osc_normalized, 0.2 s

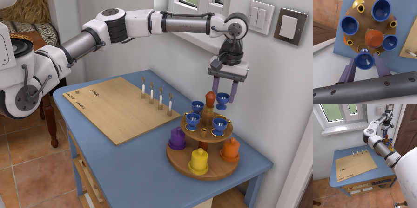R 787 -215 217, 0 1 -100, -35 94 0, 43. Base. Camera 96 -630 644, 59 62 -51, 73 -68 3

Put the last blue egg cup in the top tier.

[0.005, -0.030, -0.131, 0.000, 0.000, -0.010, 0.37, 0.000, 0.000, 0.000]
